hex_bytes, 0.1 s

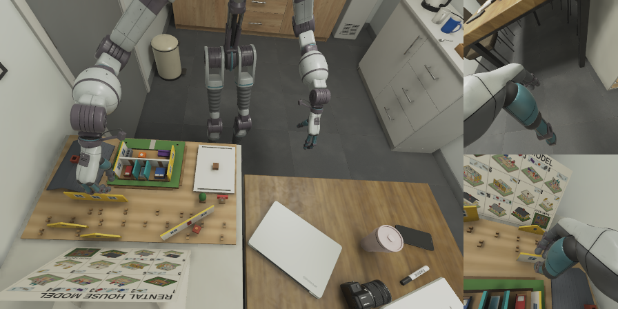R -388 779 330, 9 100 2, -36 5 -93, 17, tips 21 39 153, 34 76 155, 9 77 154. L 512 1040 778, -12 99 12, -23 -15 96, 119, tips 22 14 152, 30 -130 154, 6 -130 154. Base. Camera 1661, 7 85 52, 100 -8 0

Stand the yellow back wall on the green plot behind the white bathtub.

81984484779D7CA6EEDBF800800800800800800800800800800800800800800800000800800800800800800800800800800800800
